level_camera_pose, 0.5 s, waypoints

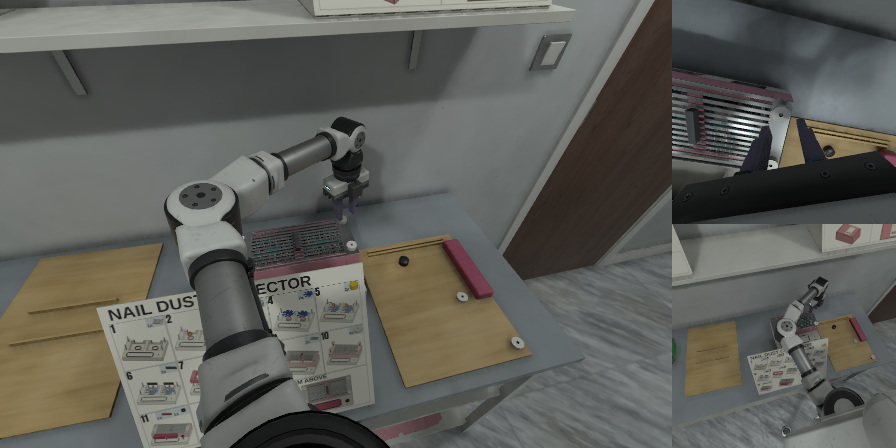R 26 536 601, 0 100 0, 79 0 61, 35. Base. Camera 674, 0 70 72, 100 0 0
R507634400500600500579500561035 B500500500

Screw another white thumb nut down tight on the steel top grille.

R530636381500600500532500595038
